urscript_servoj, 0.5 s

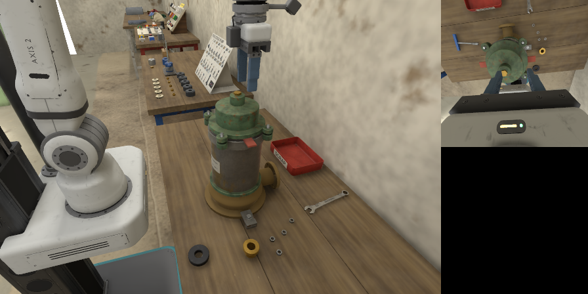R joints 3 -1 108 0 74 -4, 454 -23 394, 0 0 -100, 1 -100 0, 54. Torso joints 434. Base. Camera 260 -515 582, 21 79 -58, 96 -26 -2
servoj([0.0603, -0.0205, 1.8779, 0.0033, 1.2848, -0.0671])
rq_move(130)
set_torso([0.434])
set_base([0.000, 0.000, 0.0000])

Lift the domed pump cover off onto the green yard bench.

servoj([-0.0091, -0.0281, 1.9873, 0.0092, 1.1845, -0.0352])
